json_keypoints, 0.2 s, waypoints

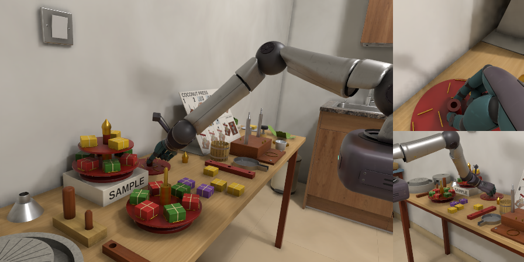R 773 -3 30, 59 26 -77, 39 -92 0, 7, tips 15 30 124, 16 61 126, 6 44 72, -10 40 63, -21 39 57. Base. Camera 136 725 395, 50 -83 -25, -84 -53 7
{"arm": {"points": [702.8, -33.7, 122.5, 767.9, 9.4, 30.4, 778.6, -15.6, 30.3], "thumb": [15.2, 30.1, 124.5], "index": [16.1, 60.7, 125.7], "middle": [6.4, 43.8, 72.0], "ring": [-9.5, 40.1, 63.3], "little": [-21.0, 38.9, 56.9]}, "base": [0.0, 0.0, 0.000]}

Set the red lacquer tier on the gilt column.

{"arm": {"points": [703.1, -34.1, 136.5, 769.7, 5.7, 44.4, 777.6, -12.6, 44.4], "thumb": [16.1, 41.0, 121.4], "index": [17.5, 51.5, 122.7], "middle": [6.5, 43.8, 69.0], "ring": [-9.5, 40.1, 60.3], "little": [-20.1, 39.9, 54.9]}, "base": [-0.1, 0.1, 0.000]}
